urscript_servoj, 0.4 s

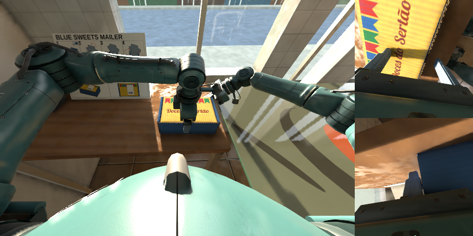R joints 78 42 -89 75 130 -58 106, 549 -117 30, 1 76 -65, -100 1 -1, 0. L joints 94 11 -91 104 82 -89 2, 407 -33 77, 21 0 -98, -98 1 -21, 100. Torso joints 269. Base. Head 0 49. Camera 107 0 415, 66 0 -75, 0 -100 0
servoj([1.3597, 0.7361, -1.5483, 1.3142, 2.2762, -1.0151, 1.8580]) # right
rq_move(255) # right
servoj([1.6454, 0.1910, -1.5952, 1.8068, 1.4323, -1.5511, 0.0369]) # left
rq_move(22) # left
set_torso([0.269])
set_base([0.000, 0.000, 0.0000])
set_head([-0.0008, 0.8509])

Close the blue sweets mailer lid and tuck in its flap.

servoj([1.3664, 0.7242, -1.5368, 1.2679, 2.2854, -1.0498, 1.8401]) # right
servoj([1.6722, 0.1905, -1.5588, 1.7909, 1.4775, -1.5835, 0.0171]) # left
rq_move(69) # left
set_base([0.000, 0.000, 0.0001])
